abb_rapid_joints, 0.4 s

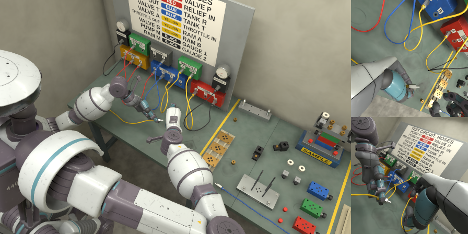R joints 69 78 -77 134 -7 -31 81, 596 -214 974, 47 23 -85, 77 37 52, 19, tips 24 31 133, 26 86 135, 9 55 93. L joints 40 13 -31 116 47 -91 115, 569 -125 927, -15 -94 -32, -43 -23 87, 1, tips 21 -42 153, 24 -72 155, 9 -56 79. Torso joints 499. Base. Camera -68 -651 2067, 50 32 -80, 56 -83 2
T_ROB_R: MoveAbsJ [68.7,77.6,-76.8,133.5,-6.9,-31.4,81.2], vmax, fine, tool0;
T_ROB_R: g_MoveTo 19.1;
T_ROB_R: Set_thumb [24.0,30.8,133.0];
T_ROB_R: Set_index [25.5,86.0,134.9];
T_ROB_R: Set_middle [8.8,54.7,92.5];
T_ROB_L: MoveAbsJ [39.6,13.5,-30.9,116.0,47.1,-90.6,114.7], vmax, fine, tool0;
T_ROB_L: g_MoveTo 1.5;
T_ROB_L: Set_thumb [21.0,-42.1,152.6];
T_ROB_L: Set_index [24.2,-71.8,154.6];
T_ROB_L: Set_middle [8.7,-56.1,78.7];
Set_torso [499.1];
Set_base [0.0,0.0,0.0];

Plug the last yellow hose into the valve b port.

T_ROB_R: MoveAbsJ [68.8,72.1,-79.1,138.4,-5.8,-56.2,85.2], vmax, fine, tool0;
T_ROB_R: g_MoveTo 18.9;
T_ROB_R: Set_thumb [24.1,30.7,133.0];
T_ROB_R: Set_index [25.2,86.3,134.7];
T_ROB_R: Set_middle [8.8,54.5,92.1];
T_ROB_L: MoveAbsJ [42.8,13.2,-30.2,121.5,47.7,-94.4,127.0], vmax, fine, tool0;
T_ROB_L: g_MoveTo 0.0;
T_ROB_L: Set_thumb [25.3,-64.0,144.7];
T_ROB_L: Set_index [28.0,-50.0,145.5];
T_ROB_L: Set_middle [8.7,-55.6,78.9];
Set_torso [499.9];
